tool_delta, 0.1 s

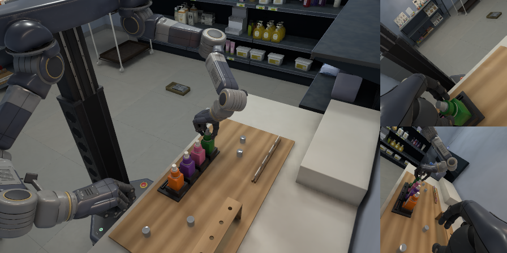R -203 572 409, 27 94 20, 75 -34 57, 36, tips 15 22 124, 24 72 125, 6 72 125, -10 40 66, -22 40 59. L 33 682 800, 0 100 0, 73 0 -68, 28, tips 15 -24 125, 24 -67 126, 7 -67 126, -10 -42 56, -22 -42 51. Base. Camera 803, -3 63 78, 100 5 0

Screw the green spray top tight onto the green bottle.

R500500500500500500499t500500500m500500500r500500500l500500499 L500499500500500500501t500501500i500498500m500498500r499500501l500501501 B500500500
